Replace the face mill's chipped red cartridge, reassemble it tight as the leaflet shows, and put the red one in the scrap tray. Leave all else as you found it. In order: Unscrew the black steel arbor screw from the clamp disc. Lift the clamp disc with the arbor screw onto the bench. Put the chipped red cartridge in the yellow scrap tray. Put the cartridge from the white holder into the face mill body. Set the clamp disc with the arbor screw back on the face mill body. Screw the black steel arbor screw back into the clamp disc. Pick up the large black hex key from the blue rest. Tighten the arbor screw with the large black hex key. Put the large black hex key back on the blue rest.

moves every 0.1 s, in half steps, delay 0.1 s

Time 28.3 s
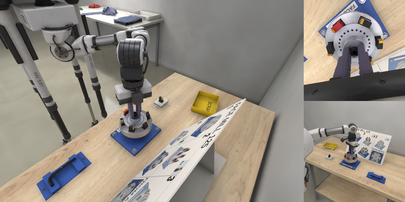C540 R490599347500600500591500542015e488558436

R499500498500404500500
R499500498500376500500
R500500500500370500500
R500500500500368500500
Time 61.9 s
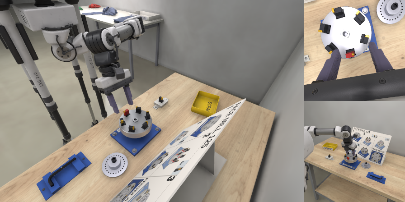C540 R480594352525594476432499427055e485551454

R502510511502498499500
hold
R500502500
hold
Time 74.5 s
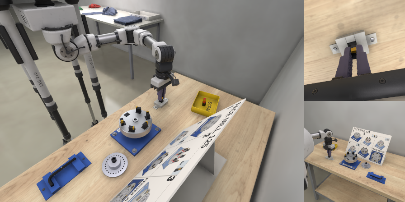C540 R518617394500600500430500428010e479566476

R477438474500528500500
R460430457500546500500e509476476
R445428440500564500500e514472461
R433428428500578500500e510444454
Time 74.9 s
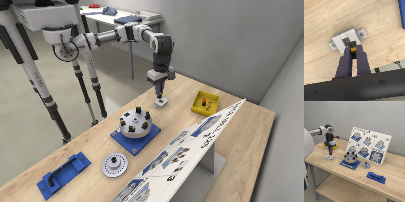C540 R515608391500600500422500438010e480561473

R426428421500588500500e510436443
R421434417500590500500e515460435
R418448414501592502500e518478429
R423466418501590502500e510464431
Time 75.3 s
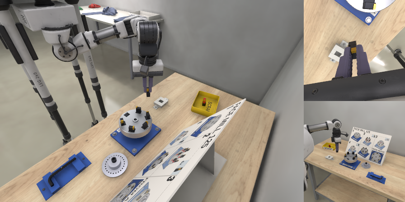C540 R499592375501600500400501496010e483551462

R427484422500586500500e506468433
R437504435498572501500
R453526449498556501500
R472540470501534502500
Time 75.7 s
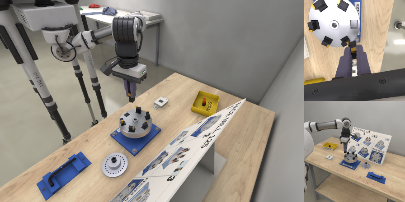C540 R485588361501600500412500548010e485547448

R485546486500516500500
R495540496500506500500
R499528498
R500516500
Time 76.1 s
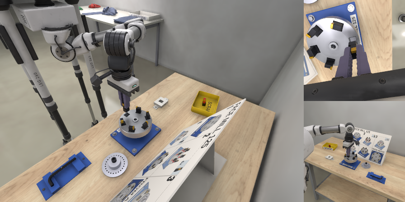C540 R480596356500600500424500565010e486551445

hold
hold
hold
R500500500
R500502500
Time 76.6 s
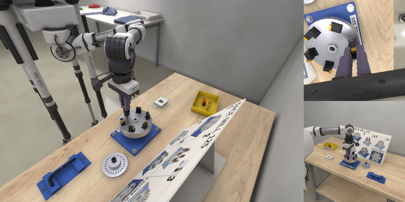C540 R480598356500600501425500566010e487552445

R500506500498500501500
R499510498
R500514500
R500516500
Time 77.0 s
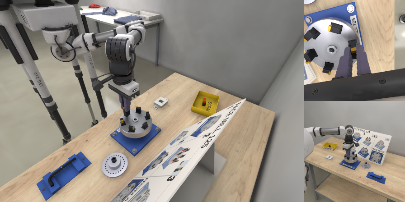C540 R480600356500600500425500566010e487553445

R500516500
R498516501
R498516501
R500516500
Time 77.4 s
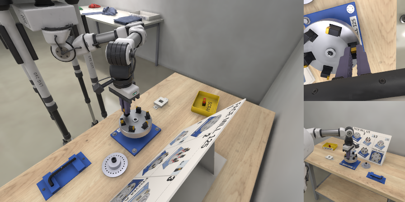C540 R480603356500600500424500566010e487555445

R500512500
R500506500
R500504500
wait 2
R500504500500500500540
R500504500500500500540
R500504500500500500540
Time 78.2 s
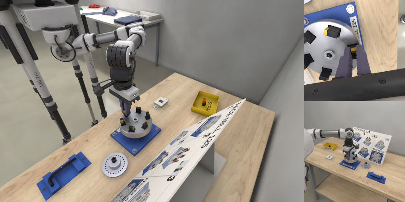C540 R480605356500600500425500566010e487556445

R500504500500500500540
R500504500500500500540
R500504500501500502540
R500504500501500502540
R500504500500500500539
hold
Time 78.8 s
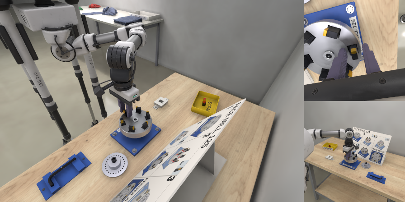C540 R480605356500600500425500566037e487556445

hold
hold
hold
hold
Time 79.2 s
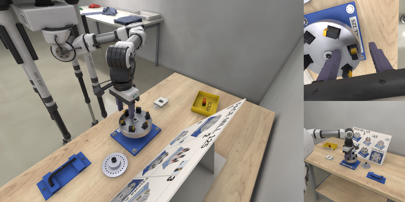C540 R480605356500600500425500566055e487556445

hold
R500496500
R500490500
R500478500
R500464500
R500452496498496501500
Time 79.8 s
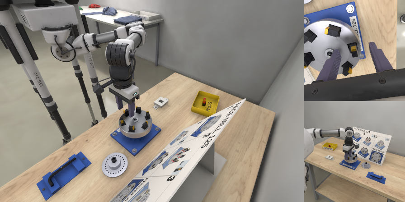C540 R480603356500600500424500566055e487555445

R498446489497490499500
R498452473493478497500
R494460452491460496500
R492474428484442496500
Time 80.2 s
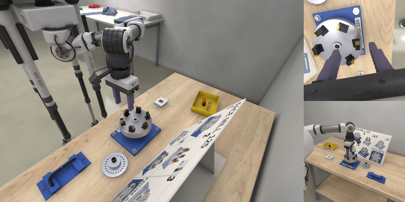C540 R479593352501600497418503557055e486550444

R489484408478424495500
R487498398475414497500
R486510396471412499500
R487528401471418501500
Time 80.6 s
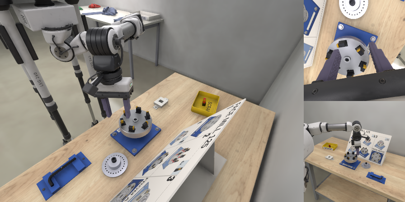C540 R477590334508598485401509507055e485544434

R489546408470426504500
R491566424474438504500
R491578442479454504500
R493578462485468502500
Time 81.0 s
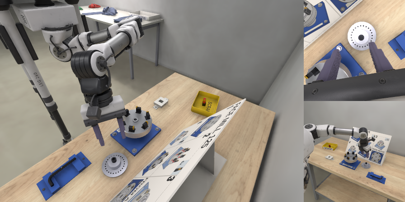C540 R475600317516595473409504459055e484545422

R495566477489482502500
R498548489496492500500
R498530497
R500514500
